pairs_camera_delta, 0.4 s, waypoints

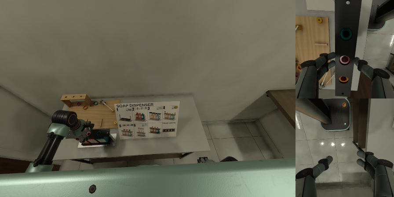R 299 391 614, 0 56 83, -5 -83 56, 59, tips 0 -39 145, 12 38 146, -12 38 146. L -369 215 708, 0 54 84, 5 84 -54, 42, tips 0 30 145, 12 -29 146, -12 -29 147. Base. Camera 1685, 0 -56 -83

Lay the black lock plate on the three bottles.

R: position x=+0 y=+0 z=+0 rotation rx=+0.0 ry=-0.1 rz=-0.2 grip=+1 thumb thumb_x=+0 thumb_y=-1 thumb_z=+0 index index_x=+0 index_y=+1 index_z=+0 middle middle_x=+0 middle_y=+1 middle_z=+0 | L: position x=+1 y=+1 z=+0 rotation rx=+0.0 ry=+0.4 rz=-0.6 grip=-15 thumb thumb_x=+0 thumb_y=-20 thumb_z=-6 index index_x=+0 index_y=+15 index_z=-3 middle middle_x=+0 middle_y=+16 middle_z=-4 | base forward=+0 left=+0 turn_left=+0.0
